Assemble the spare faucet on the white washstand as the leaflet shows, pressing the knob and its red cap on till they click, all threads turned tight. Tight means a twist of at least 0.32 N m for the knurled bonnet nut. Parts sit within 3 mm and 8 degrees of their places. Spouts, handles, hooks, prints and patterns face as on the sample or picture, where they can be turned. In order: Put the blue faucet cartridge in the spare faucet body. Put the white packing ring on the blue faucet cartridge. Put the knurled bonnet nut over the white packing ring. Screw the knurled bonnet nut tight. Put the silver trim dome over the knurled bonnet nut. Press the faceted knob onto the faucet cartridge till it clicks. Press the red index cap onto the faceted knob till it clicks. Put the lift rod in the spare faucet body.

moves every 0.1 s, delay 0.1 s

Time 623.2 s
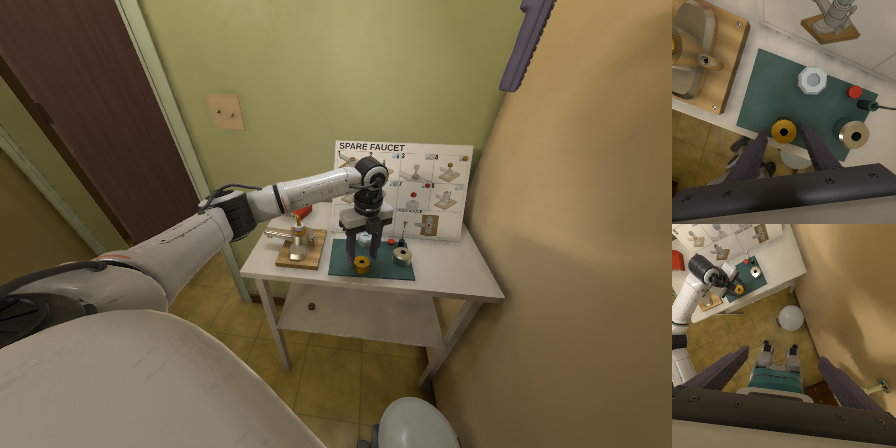C537 R545504288500600500579500439128e560473224 L517619365500600500592500540062e448559336 E538537

L500516501
L500509500
L500504499
hold
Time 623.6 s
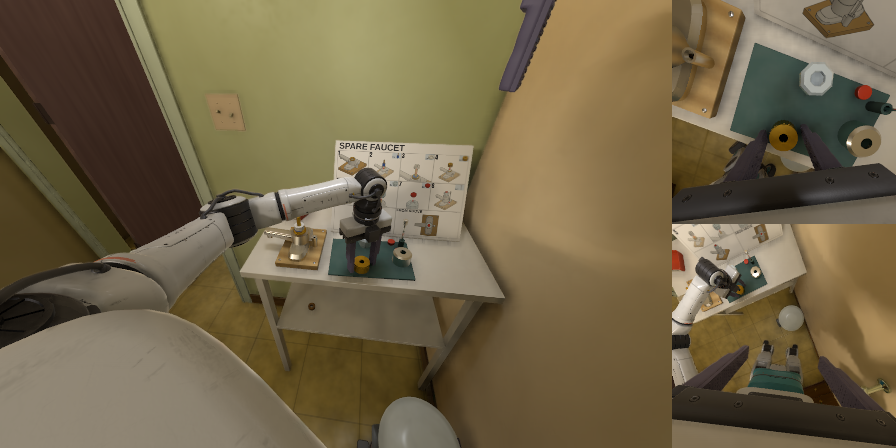C537 R545504288500600500579500439128e560473224 L517625365500600500592500540062e448562336 E538537

L500500500
L500500500500500500473
hold
hold
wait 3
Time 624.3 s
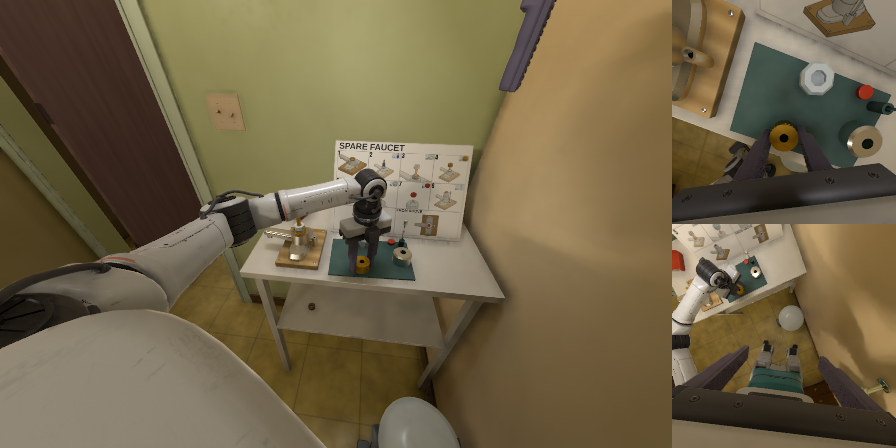C537 R545504288500600500579500439128e560473224 L517625365500600500592500540047e448562336 E538537

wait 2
L500494500
L499486501500499500500
L497474502500496500500
L493464503500492500500
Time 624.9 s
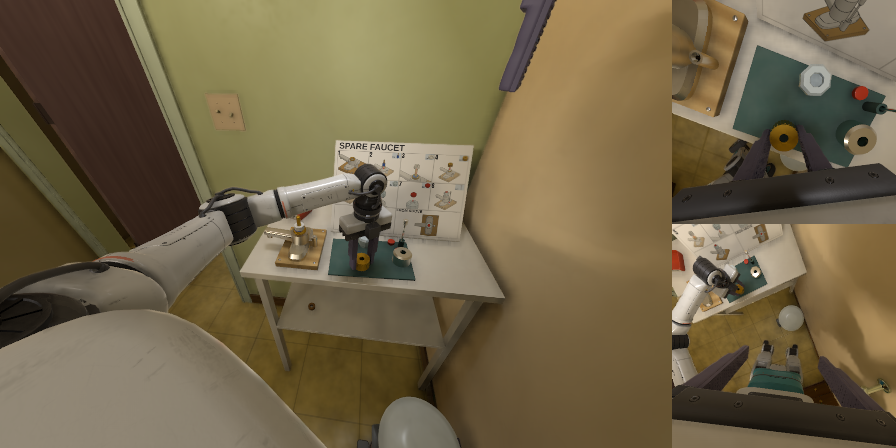C537 R545504288500600500579500439128e560473224 L517621365500600500591500541047e448561336 E538537

L485459507500490500500
L475460512499489500500
L466468516499488500500
L461475518500488500500
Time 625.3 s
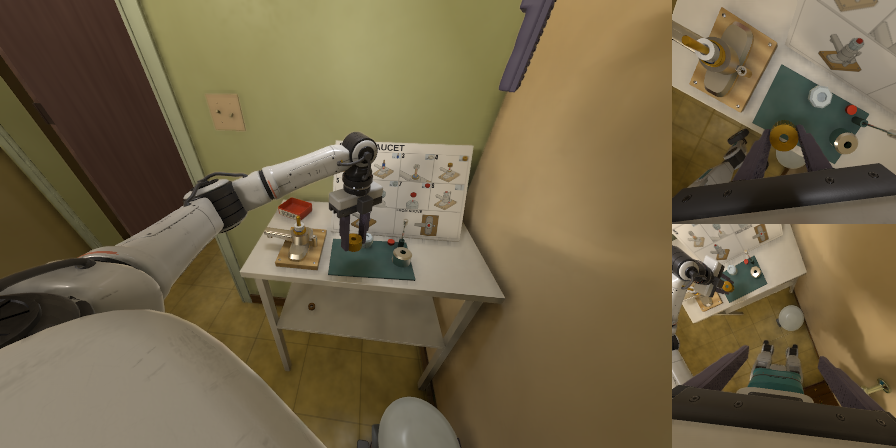C537 R545504288500600500579500439128e560473224 L509604369500600500584500555047e444554337 E538537

L459479519500488501500
L458480520500488501500e474482498
L457481520500487500500e474483497
L458481520500486500500e476487495
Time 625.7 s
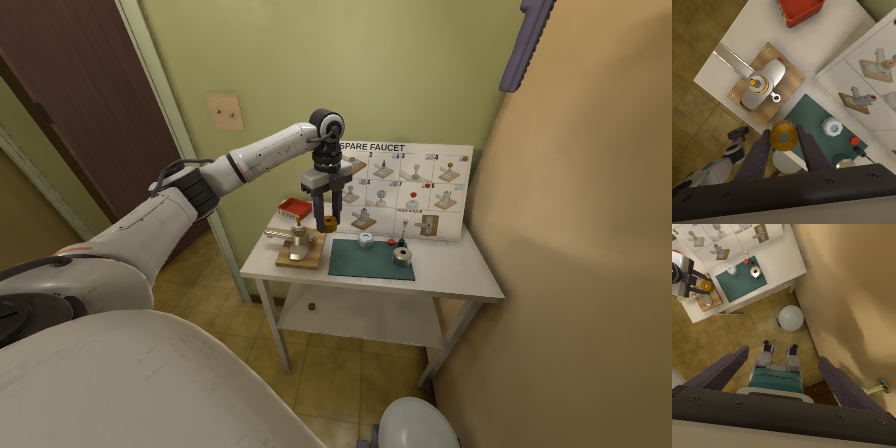C537 R545504288500600500579500439128e560473224 L491595377500600500572500569047e432549337 E538537

L460482519500486500500
L463485518500487501500
L471493514500491501500
L480502510501495501500
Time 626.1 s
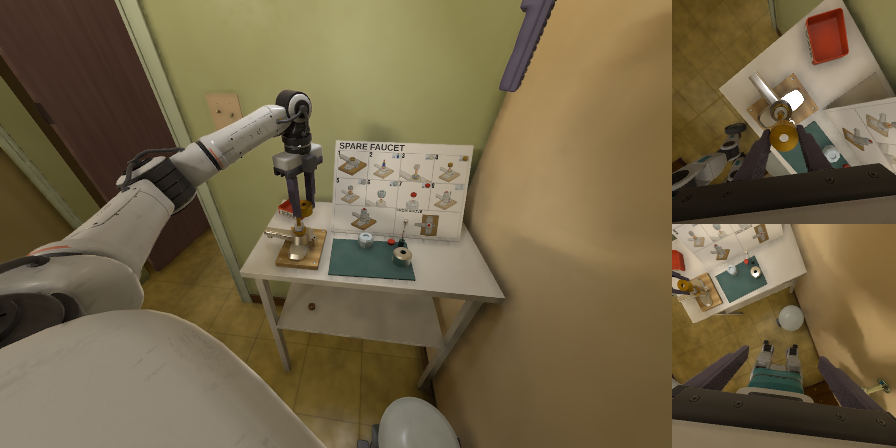C537 R545504288500600500579500439128e560473224 L474588385500600500557500582047e424544335 E538537

L489507505501498500500
L496508502
L500508500
L501507500
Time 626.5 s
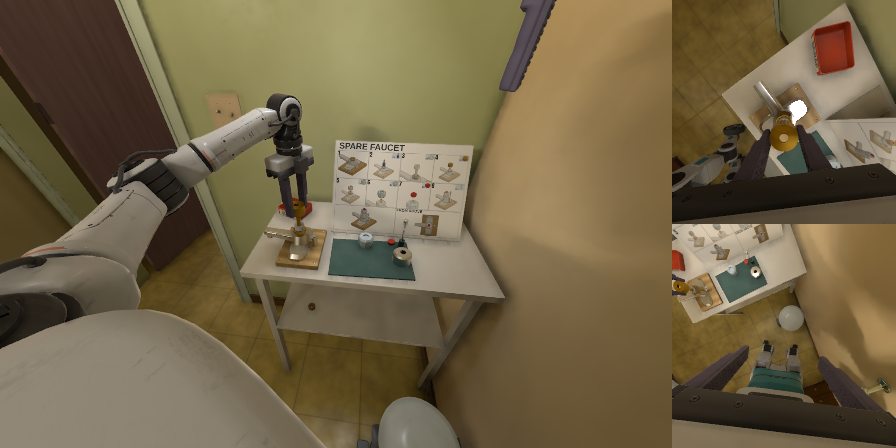C537 R545504288500600500579500439128e560473224 L470591387500600500554500584047e421544334 E538537

hold
hold
hold
L500502500
L500505500
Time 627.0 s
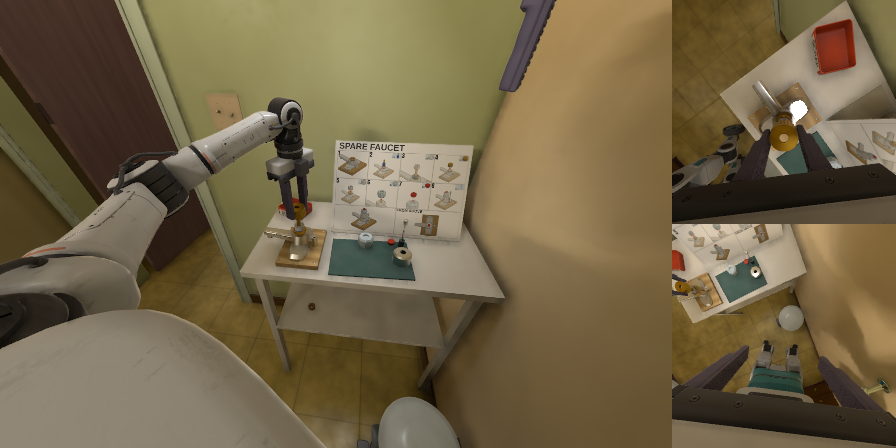C537 R545504288500600500579500439128e560473224 L470592387500600500554500584047e421545334 E538537

L500508500
L500510500
L500512500
L500513500
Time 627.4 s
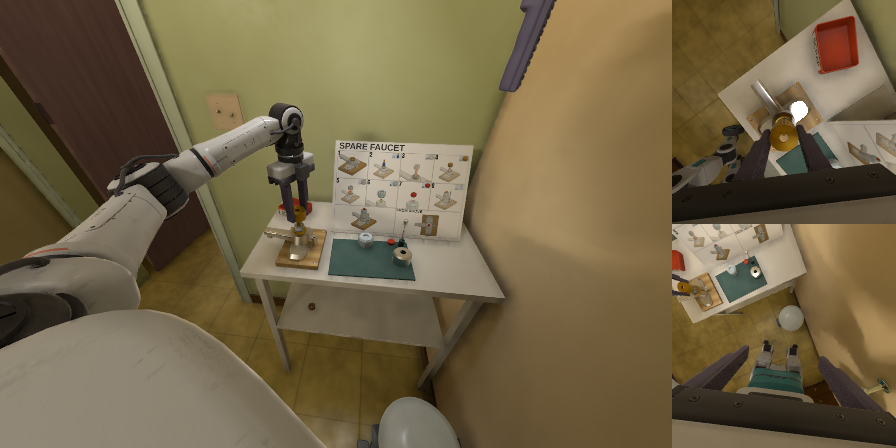C537 R545504288500600500579500439128e560473224 L470596387500600500554500584047e420546333 E538537

L500514500
L500513500
L500513500
L500514499
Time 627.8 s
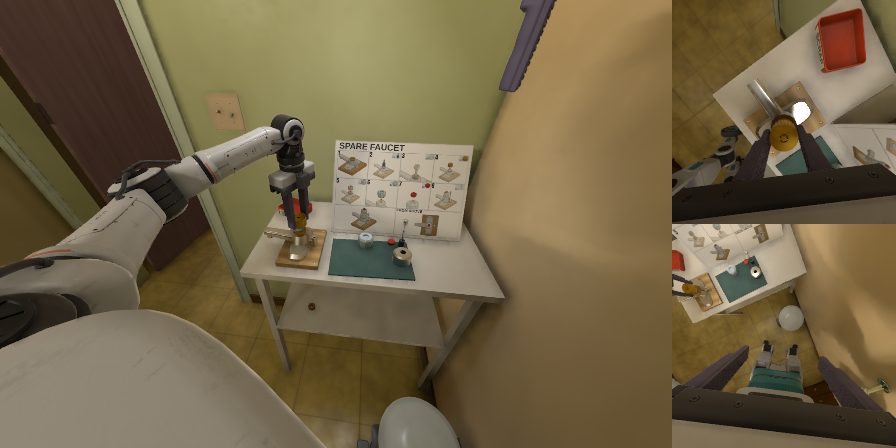C537 R545504288500600500579500439128e560473224 L470602387500600500554500584047e420548333 E538537

L500512500
L500509500
L500505500
hold
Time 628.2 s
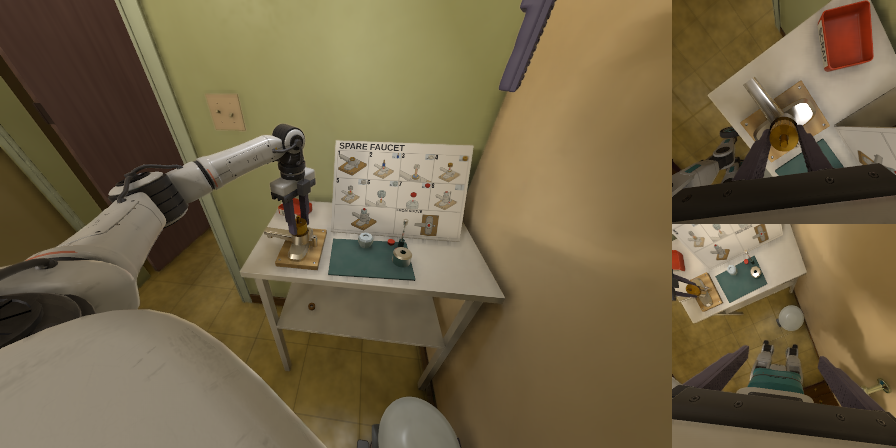C537 R545504288500600500579500439128e560473224 L470606387500600500554500584047e419549333 E538537

hold
L500505500500521500500
L500504500500543500500
L500504500500551500500
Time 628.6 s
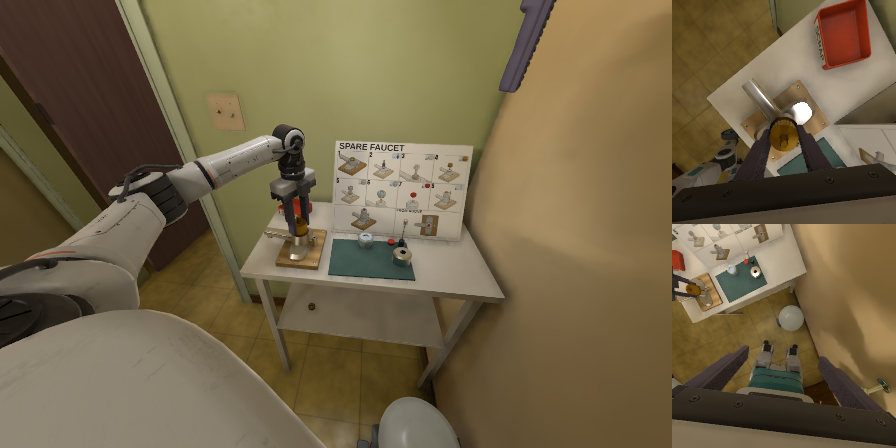C537 R545504288500600500579500439128e560473224 L470606387500600500564500577047e419549333 E538537

L500504500500552500500
L500504500500552501500
L500504500500552501500
L500504500500552501500
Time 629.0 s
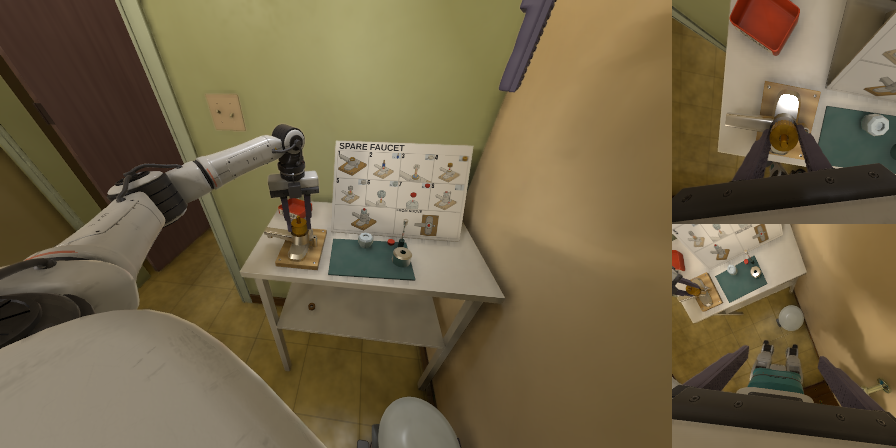C537 R545504288500600500579500439128e560473224 L470606387500600500599500512047e419549333 E538537

L500503500500552500500
L500503500500552501500
L500503500500552500500
L500503500500552501500
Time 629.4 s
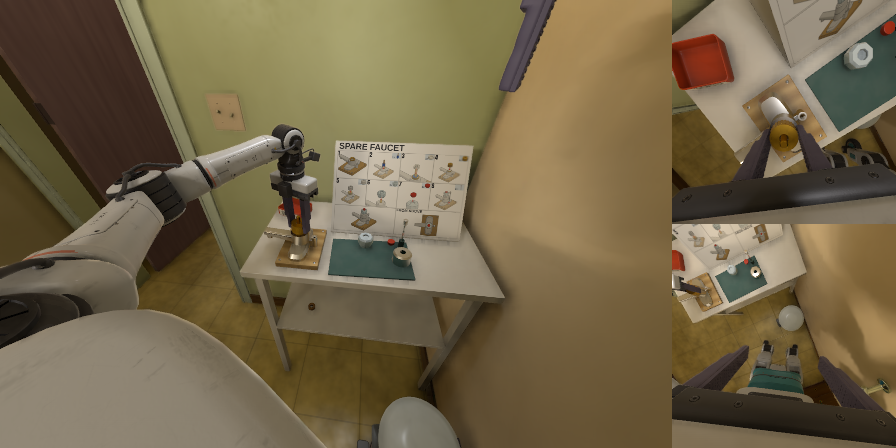C537 R545504288500600500579500439128e560473224 L470606387500600500580500440047e419548333 E538537

L500503500500552501500
L500503500500552501500
L500503500500552500500
L500502500500552500500
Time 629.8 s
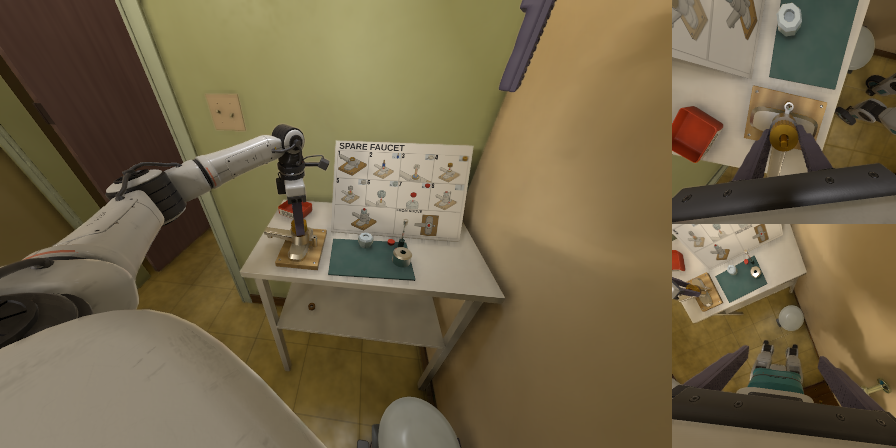C537 R545504288500600500579500439128e560473224 L470607387500600500515500401047e419548333 E538537

L500502500500552500500
L501502500501552500500
L501502500501552500500
L501502500501552500500
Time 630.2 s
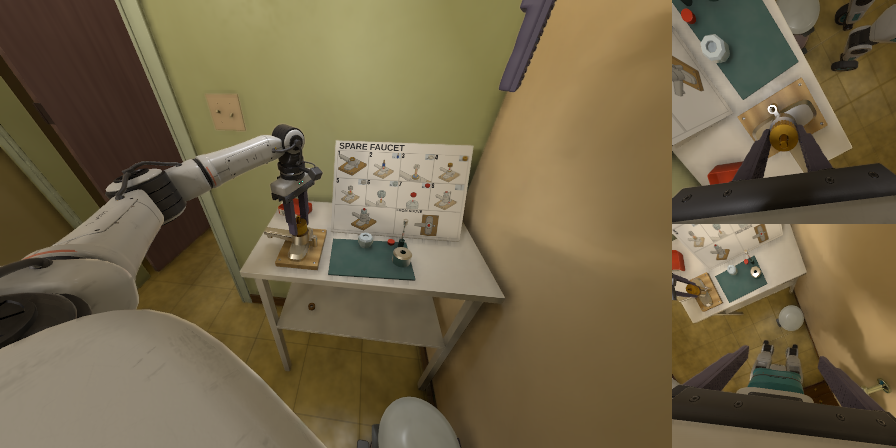C537 R545504288500600500579500439128e560473224 L470607387500600500443500418047e419548333 E538537

L500502500501552500500
L500502500500552500500e499497500
L500501500501552500500
L500501500501552500500
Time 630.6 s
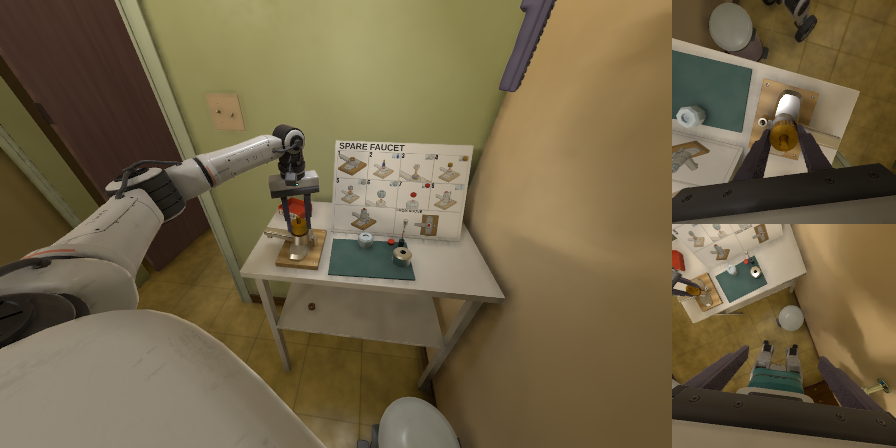C537 R545504288500600500579500439128e560473224 L470607387500600500402500481047e419547333 E538537

L500501500500549500510
L500501500500535500500
L500501500500515500500
L500501500500485500500
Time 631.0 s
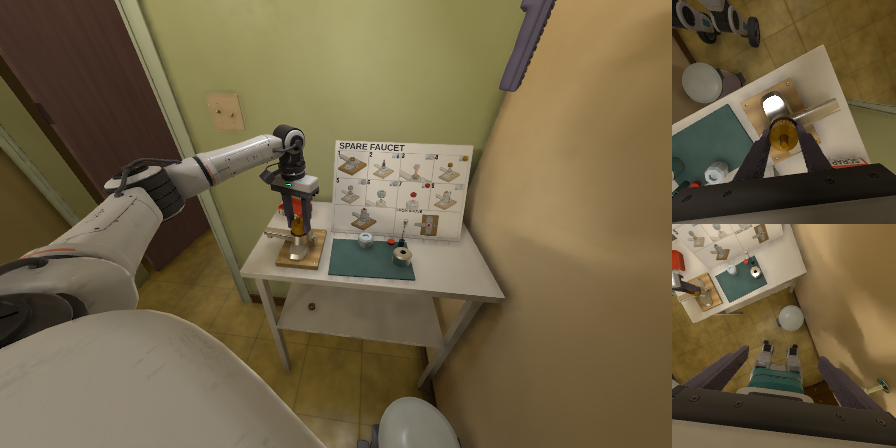C537 R545504288500600500579500439128e560473224 L470607387500600500411500546047e419546333 E538537

L500501500501460500500
L500500500501448500500
L501500499500446500500
L501500500500446499500
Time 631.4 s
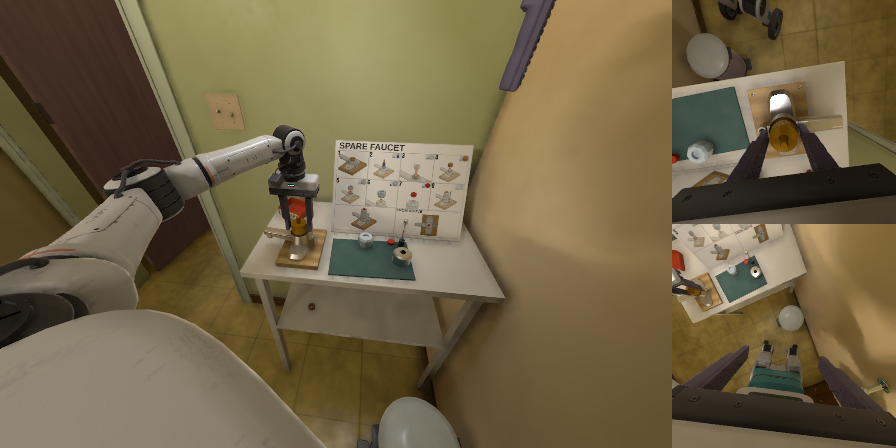C537 R545504288500600500579500439128e560473224 L470607387500600501400500502057e419547333 E538537

L500500500500446499500
L499500500500446500500
L500500500500446500500e500499500
L501500500500446500500
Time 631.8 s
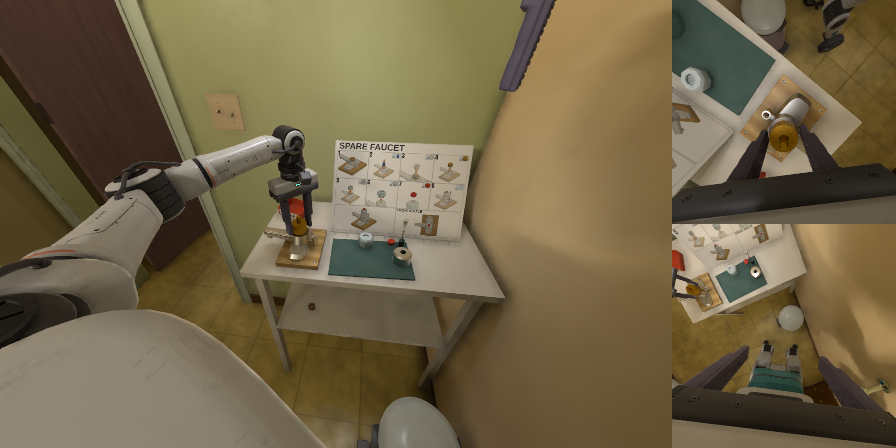C537 R545504288500600500579500439128e560473224 L470607387500600500430500429057e419548333 E538537

L500500500500446500500
L500500500500446500500
L500500500500447500500
L500500500500447500500
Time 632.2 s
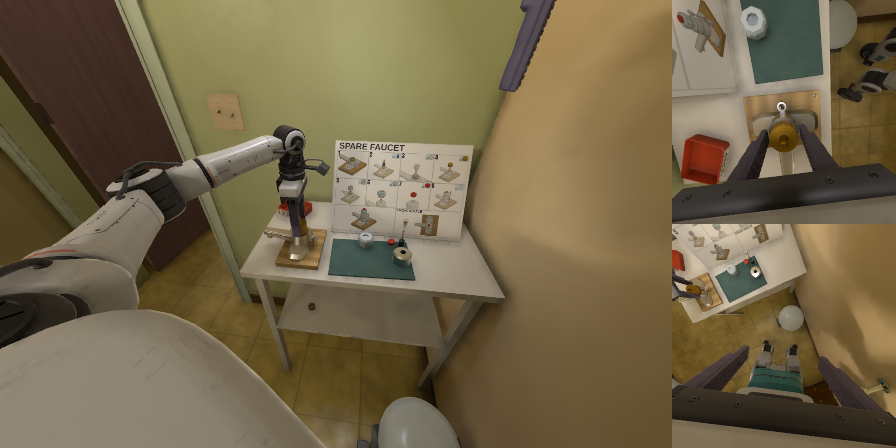C537 R545504288500600500579500439128e560473224 L470607387500600500503500400057e419548333 E538537

L500500500501446500500
L500500500501446500500
L500500500500446499500
L500500500500446499500
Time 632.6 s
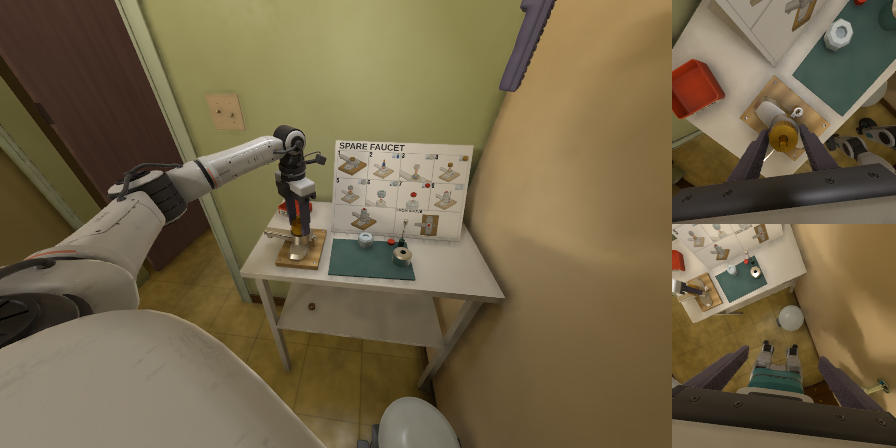C537 R545504288500600500579500439128e560473224 L470607387499600500574501433057e419549333 E538537

L500500500500446500500e501498501
L500500500500446500500
L500500500500446500500
L500501500500446500500
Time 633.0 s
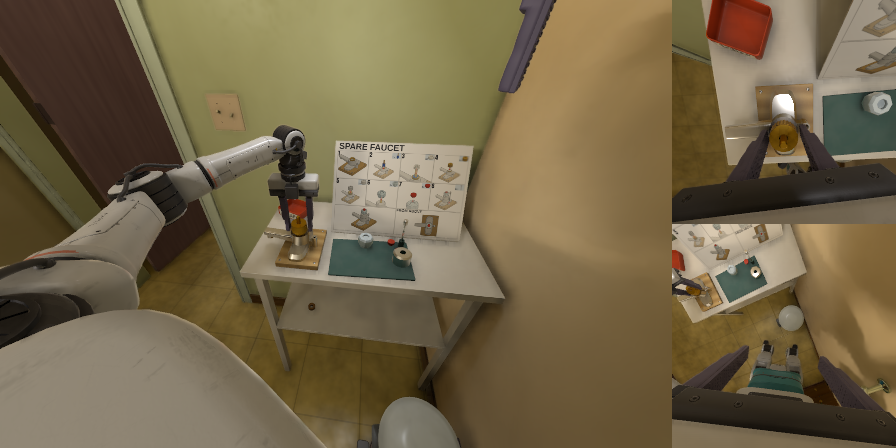C537 R545504288500600500579500439128e560473224 L470607387500600500600500508057e419549333 E538537

L500500500500446500500
L500500500500446500500
L500500500500446500500
L500500500500446500500
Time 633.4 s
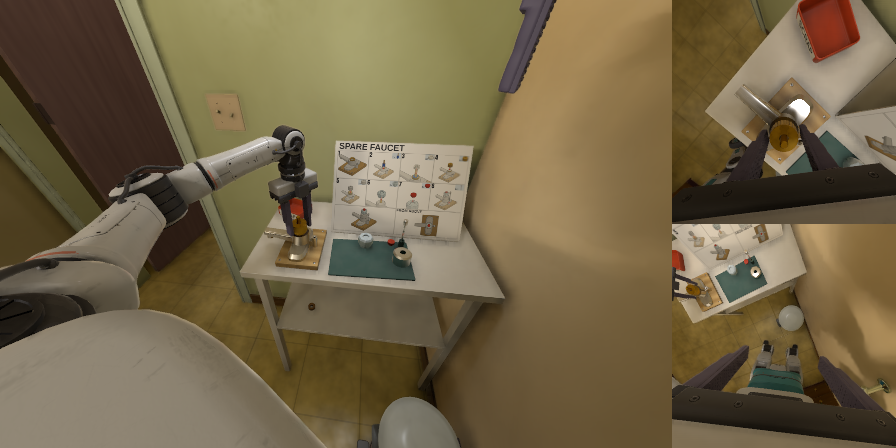C537 R545504288500600500579500439128e560473224 L470607387500600500563500578057e419550333 E538537

L500500500500447500500
L500500500500447500500
L500500500500449500479
L500500500500463500500
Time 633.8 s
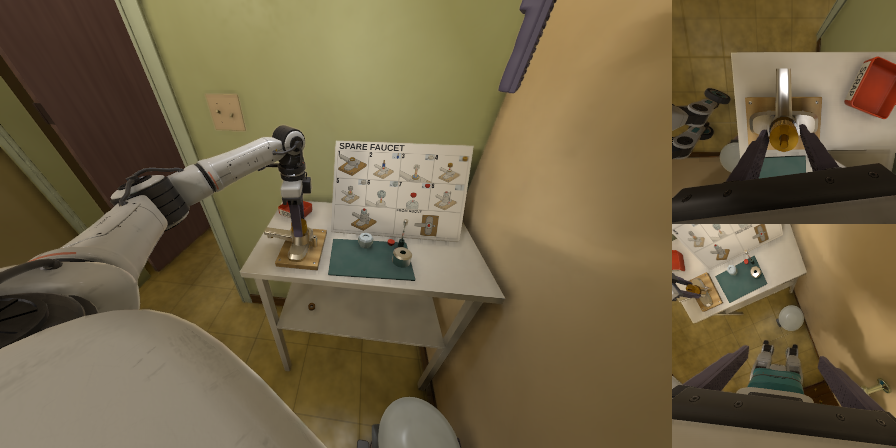C537 R545504288500600500579500439128e560473224 L470607387500600500488500599057e419551333 E538537

L500500500500480500500
L500500500500492500500
hold
hold
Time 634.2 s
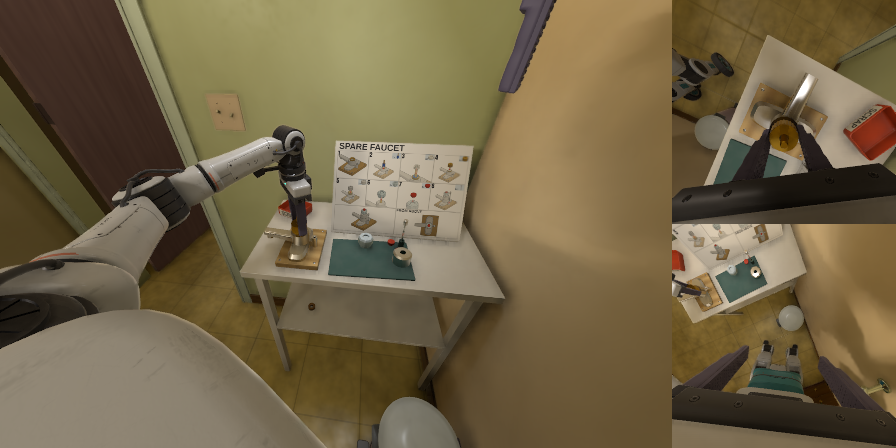C537 R545504288500600500579500439128e560473224 L470607387500600500453500588048e420551332 E538537

hold
hold
L500500499500523500500
L500500499500545500500
L500500499500553500500
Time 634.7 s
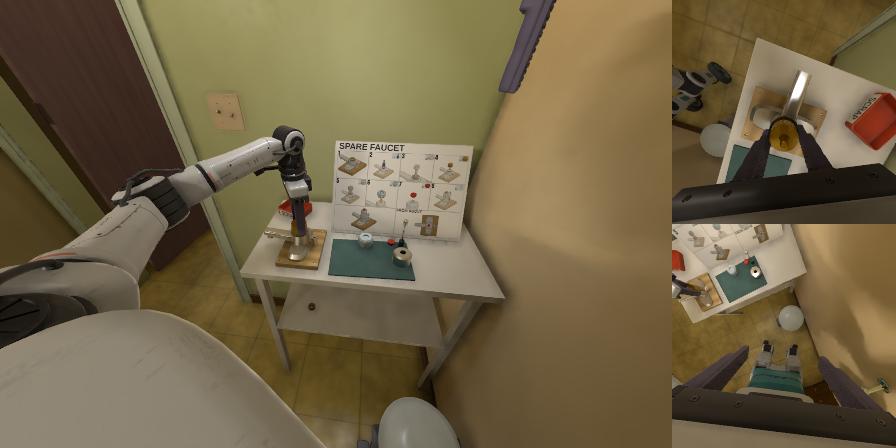C537 R545504288500600500579500439128e560473224 L470607387500600500474500596047e419551332 E538537

L500500500500554501500
L500500500500554501500
L500500500500554501500
L500500500500554501500e500495501
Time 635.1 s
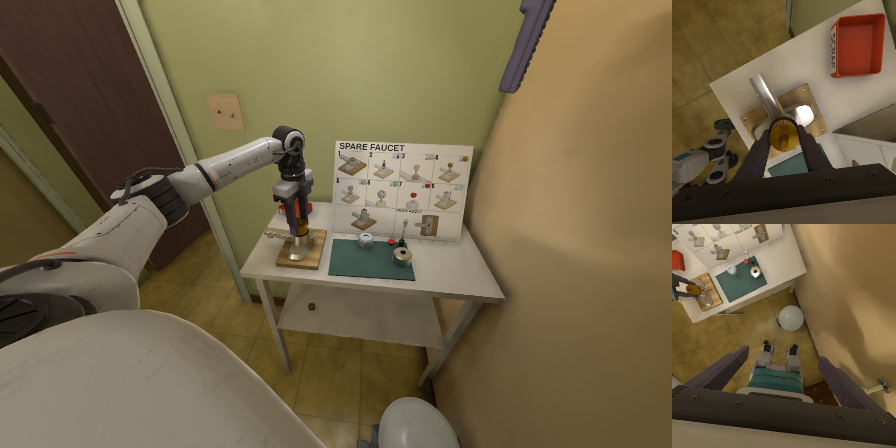C537 R545504288500600500579500439128e561473224 L470607387500600500551500586047e419550333 E538537

L500500500500554501500
L500500500500554501500
L500500500500554501500
L500500500500554501500
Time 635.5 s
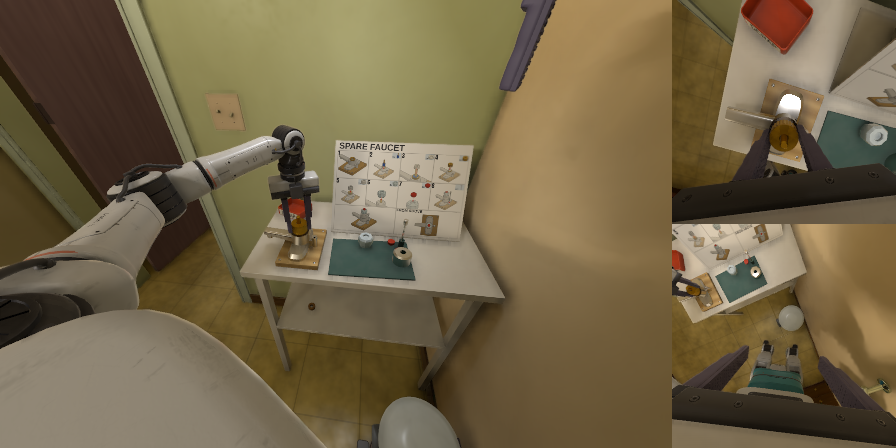C537 R545504288500600500579500439128e560473224 L470607387500600500598500522047e419549333 E538537

L500500500500554501500
L500500500500555501500
L500500500501555501500
L501500500501554500500
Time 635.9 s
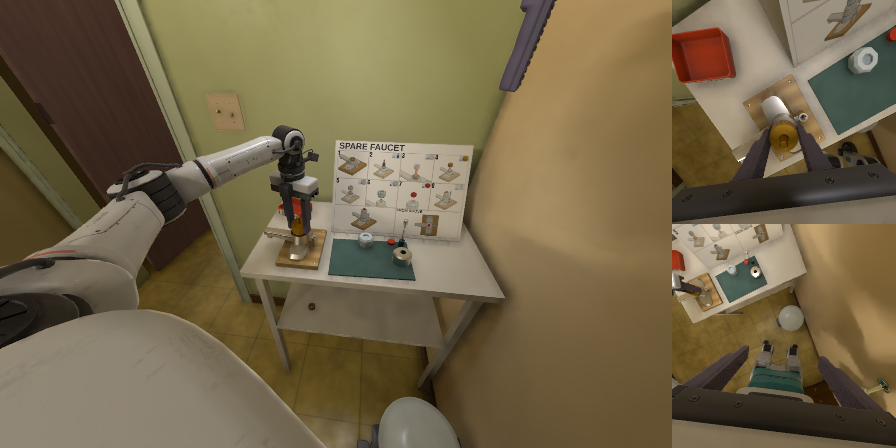C537 R545504288500600500579500439128e560473224 L470607387500600500583500444047e419548333 E538537

L501500500501554500500
L501500500501554500500
L501500500501554500500
L501500500501554500500
